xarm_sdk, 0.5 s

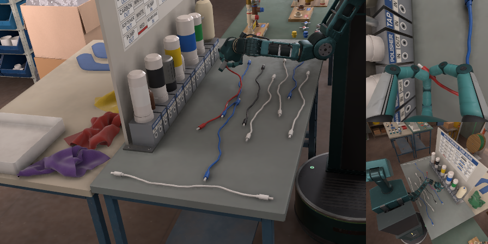R 139 -546 57, -39 -48 -78, 50 61 -62, 5, tips 0 -5 127, 12 7 136, -12 7 136. Base. Camera 1872 -43 850, -80 -33 -50, -32 94 -12
arm.set_servo_cartesian([139.4, -546.5, 56.7, -141.6, 0.3, 140.8])
arm.set_gripper_position(31)
arm.move_thumb(0.0, -4.8, 127.5)
arm.move_index(12.4, 7.2, 136.2)
arm.move_middle(-12.1, 7.0, 136.1)
base.move(0.0, 0.0, 0.0)

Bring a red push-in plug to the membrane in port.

arm.set_servo_cartesian([203.1, -556.8, 55.9, -139.2, 0.4, 167.3])
arm.set_gripper_position(0)
arm.move_thumb(0.0, -6.0, 130.3)
arm.move_index(-1.1, -0.8, 124.7)
arm.move_middle(1.4, -1.0, 124.6)
base.move(-0.1, 0.0, 0.0)
